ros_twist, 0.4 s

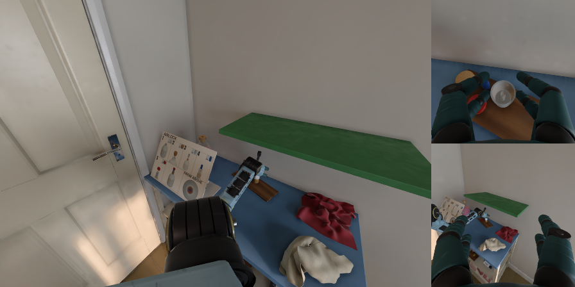R 373 -101 525, 30 95 -11, 95 -28 15, 112, tips 19 -66 131, 19 66 131, -19 66 131, -19 -66 131. L 436 697 90, 50 59 -64, 77 -64 0, 43, tips 19 29 131, 19 -30 131, -19 -30 131, -19 30 131. Base. Head 79 28. Camera 70 91 623, 16 87 -47, 98 -19 0

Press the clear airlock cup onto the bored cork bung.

right_twist: {linear: {x: 0.000, y: 0.000, z: 0.000}, angular: {x: 0.00, y: 0.00, z: 0.00}}
right_gripper: {position: 0.112}
right_thumb: {thumb_x: 0.000, thumb_y: 0.000, thumb_z: 0.000}
right_index: {index_x: 0.000, index_y: 0.000, index_z: 0.000}
right_middle: {middle_x: 0.000, middle_y: 0.000, middle_z: 0.000}
right_ring: {ring_x: 0.000, ring_y: 0.000, ring_z: 0.000}
left_twist: {linear: {x: -0.001, y: -0.001, z: 0.002}, angular: {x: 0.00, y: 0.00, z: 0.00}}
left_gripper: {position: 0.000}
left_thumb: {thumb_x: 0.000, thumb_y: -0.043, thumb_z: -0.018}
left_index: {index_x: 0.000, index_y: 0.068, index_z: -0.030}
left_middle: {middle_x: 0.000, middle_y: 0.070, middle_z: -0.032}
left_ring: {ring_x: 0.000, ring_y: -0.070, ring_z: -0.032}
cmd_vel: {linear: {x: 0.000, y: 0.000}, angular: {z: 0.000}}
head: {pan: 0.00, tilt: 0.00}
